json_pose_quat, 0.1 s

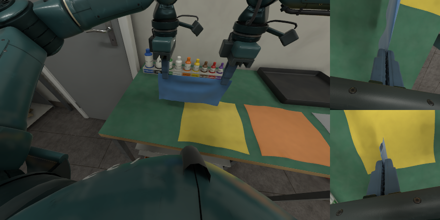R 454 -115 180, 0 0 -100, -100 -1 0, 2. L 450 84 180, -2 -2 -100, -100 0 2, 2. Base. Head 12 49. Camera 106 16 389, 65 13 -75, 20 -98 0
{"right": {"position": [0.454, -0.115, 0.180], "rotation": [0.000, 0.709, -0.705, 0.000], "gripper": 0.002}, "left": {"position": [0.450, 0.084, 0.180], "rotation": [0.011, 0.708, -0.707, 0.000], "gripper": 0.002}, "base": [0.000, 0.000, 0.000], "head": [0.201, 0.850]}

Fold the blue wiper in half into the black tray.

{"right": {"gripper": 0.001}, "left": {"position": [0.450, 0.083, 0.180], "rotation": [0.011, 0.708, -0.707, -0.001]}, "base": [0.001, -0.006, 0.000], "head": [0.203, 0.849]}
